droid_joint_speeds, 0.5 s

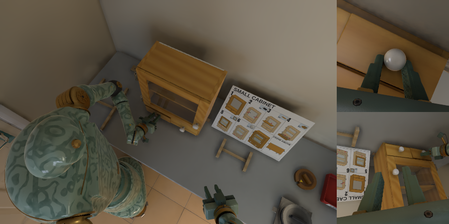R joints 66 34 -28 85 138 -128 0, 534 -191 328, 2 66 -75, -100 5 2, 30. L joints 34 40 -85 118 42 -159 -163, 382 277 63, 67 63 -39, -74 64 -22, 29. Torso joints 358. Base. Camera 363 -218 1181, 8 41 -91, 98 -20 -1

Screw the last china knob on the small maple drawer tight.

[0.00, 0.00, 0.00, 0.00, 0.00, 0.00, 0.00, 0.73, 0.02, 0.01, -0.01, 0.00, 0.00, 0.03, -0.01, 0.77, 0.000, 0.001, -0.001, -0.001]
